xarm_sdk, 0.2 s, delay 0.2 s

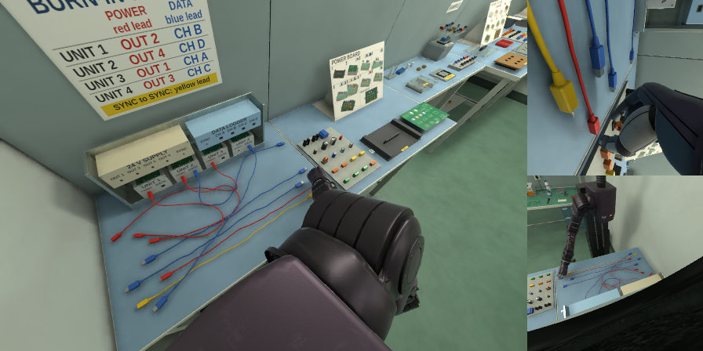R 232 -519 896, -13 -73 -67, 98 -18 0, 15, tips 13 20 104, 13 58 105, 6 36 62, -9 34 56, -18 32 50. Base. Head -45 55. Camera 99 -54 1525, 41 -40 -82, -71 -71 0
arm.set_servo_cartesian([231.9, -518.8, 895.6, 179.8, 47.9, 79.5])
arm.set_gripper_position(161)
arm.move_thumb(12.7, 19.5, 104.3)
arm.move_index(12.8, 58.5, 105.1)
arm.move_middle(5.5, 36.3, 62.3)
arm.move_ring(-8.6, 33.7, 55.7)
arm.move_little(-18.3, 32.5, 50.3)
base.move(0.0, 0.0, 0.0)
head.move(-44.9, 55.1)

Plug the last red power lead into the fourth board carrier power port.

arm.set_servo_cartesian([229.8, -522.8, 872.4, 179.8, 47.8, 77.4])
arm.set_gripper_position(163)
arm.move_thumb(12.7, 18.9, 104.1)
arm.move_index(12.8, 58.2, 105.1)
arm.move_middle(5.5, 36.4, 62.5)
arm.move_ring(-8.6, 33.8, 55.7)
arm.move_little(-18.1, 32.4, 50.4)
base.move(0.1, 0.0, 0.0)
head.move(-44.8, 55.0)
